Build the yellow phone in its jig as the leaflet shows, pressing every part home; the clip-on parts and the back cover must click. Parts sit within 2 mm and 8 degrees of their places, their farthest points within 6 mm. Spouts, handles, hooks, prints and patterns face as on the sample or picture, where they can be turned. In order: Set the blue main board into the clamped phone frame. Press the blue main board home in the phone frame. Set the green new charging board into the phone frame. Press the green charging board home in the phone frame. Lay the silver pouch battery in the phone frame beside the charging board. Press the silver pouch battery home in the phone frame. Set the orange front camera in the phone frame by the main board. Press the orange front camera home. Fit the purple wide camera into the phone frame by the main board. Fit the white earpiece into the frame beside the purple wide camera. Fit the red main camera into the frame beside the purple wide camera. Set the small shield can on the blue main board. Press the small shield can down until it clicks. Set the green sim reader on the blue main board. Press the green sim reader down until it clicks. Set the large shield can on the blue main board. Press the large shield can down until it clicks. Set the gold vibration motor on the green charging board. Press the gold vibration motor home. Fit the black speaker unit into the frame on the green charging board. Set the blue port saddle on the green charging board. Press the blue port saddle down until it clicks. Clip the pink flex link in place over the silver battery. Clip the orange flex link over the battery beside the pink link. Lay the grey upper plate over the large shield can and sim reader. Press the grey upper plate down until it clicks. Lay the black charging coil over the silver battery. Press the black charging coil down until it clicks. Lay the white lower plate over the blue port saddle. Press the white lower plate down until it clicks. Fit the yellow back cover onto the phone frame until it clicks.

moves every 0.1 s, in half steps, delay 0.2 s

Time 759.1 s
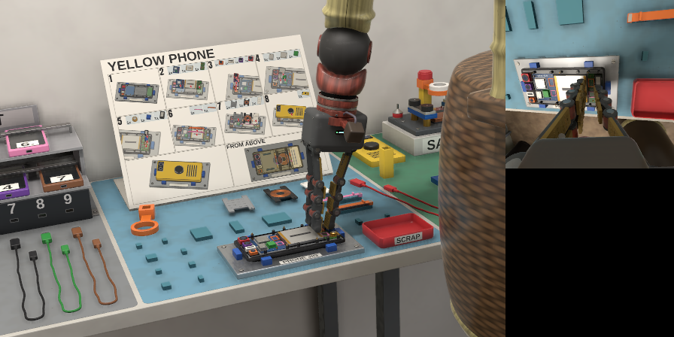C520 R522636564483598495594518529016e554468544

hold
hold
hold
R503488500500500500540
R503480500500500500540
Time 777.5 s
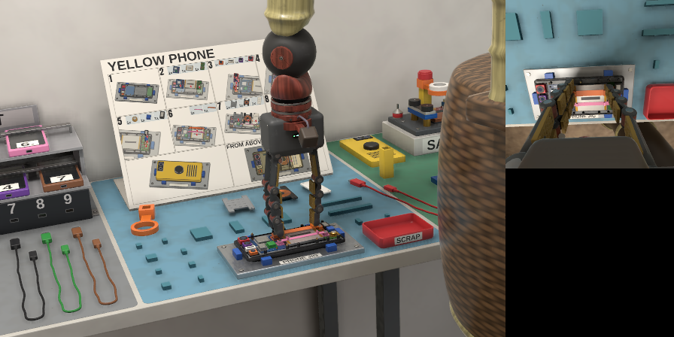C520 R511636565499600504595500530054e529465548

R502514499
R502518499
R502522499
hold
R502516499
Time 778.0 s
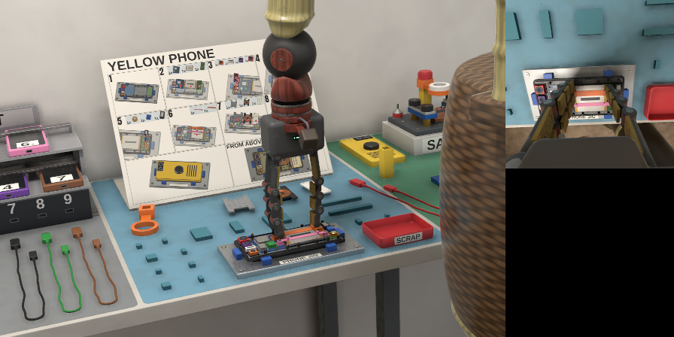C520 R511636565499600504595500530054e529466549

R502506499
R502500499
hold
hold
R502500499501500502510
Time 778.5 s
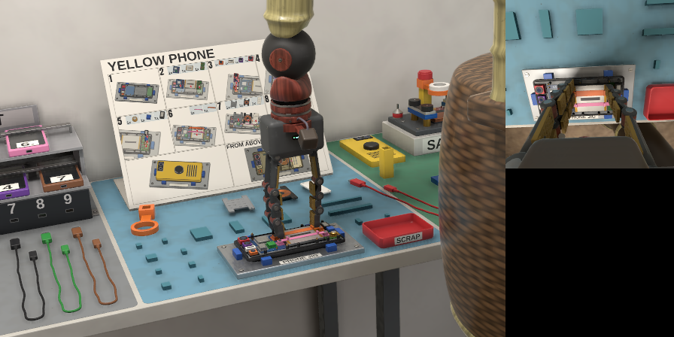C520 R511636565499600504595500530054e529465549

R502500499501500502506
hold
hold
hold
hold
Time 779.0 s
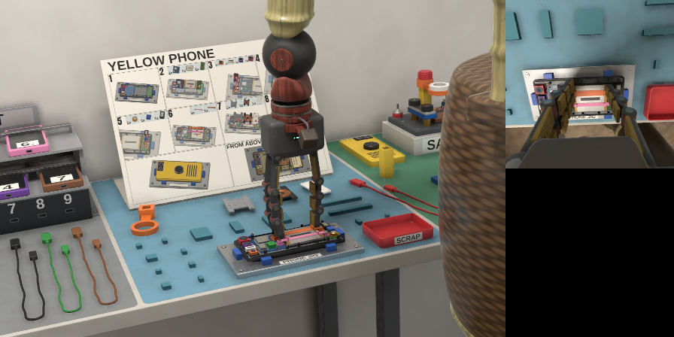C520 R511636565499600504595500530056e529465548

hold
hold
R504490499500500500513
R503480500
R501470504500494500500
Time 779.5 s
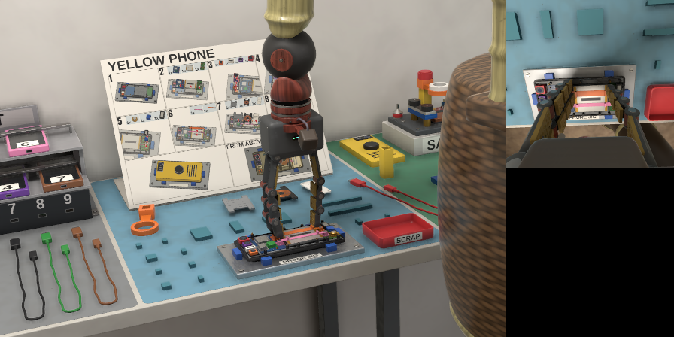C520 R511636565499600504595500530060e529465548

R498470510500488500500
R489478525500474500500
R479490543500460500500
R468498562499444498500
R462498573499432498500
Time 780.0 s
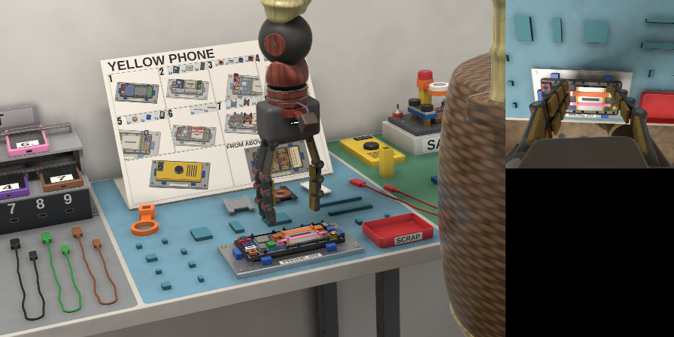C520 R508631570498600504589500545073e529460551

R453496585499418498500
R450496596499406498500
R446496601499402498500
R446496601499402498500
R453496588502412499500
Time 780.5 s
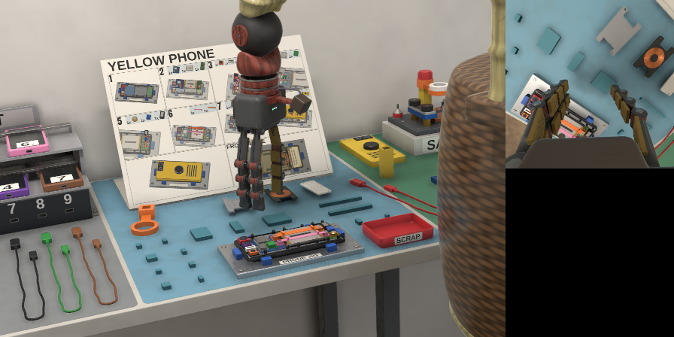C520 R496631592498600500538501592073e529467561

R461498576502426499500
R474506553503448500500
R482516535503464500500
R493524516501480502500
R498524507
